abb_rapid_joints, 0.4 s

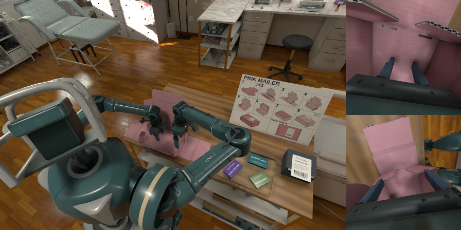R joints 90 32 -101 103 94 -82 -21, 416 -108 90, -10 0 -99, -99 -1 10, 109. L joints 76 22 -96 95 76 -80 -14, 428 47 15, 0 0 -100, 100 2 0, 46. Torso joints 427. Base. Camera -60 -378 897, 56 36 -74, 43 -89 -10
T_ROB_R: MoveAbsJ [90.4,32.5,-100.5,102.9,93.7,-82.0,-20.7], vmax, fine, tool0;
T_ROB_R: g_MoveTo 109.3;
T_ROB_L: MoveAbsJ [76.0,22.0,-96.1,95.4,75.7,-80.2,-13.7], vmax, fine, tool0;
T_ROB_L: g_MoveTo 46.5;
Set_torso [426.6];
Set_base [0.0,0.0,0.0];

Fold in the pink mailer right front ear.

T_ROB_R: MoveAbsJ [90.4,32.5,-101.6,103.8,91.0,-80.3,-19.4], vmax, fine, tool0;
T_ROB_R: g_MoveTo 83.8;
T_ROB_L: MoveAbsJ [75.1,21.9,-96.8,94.9,74.7,-79.1,-13.7], vmax, fine, tool0;
T_ROB_L: g_MoveTo 46.3;
Set_torso [425.5];
Set_base [0.0,-0.2,0.0];
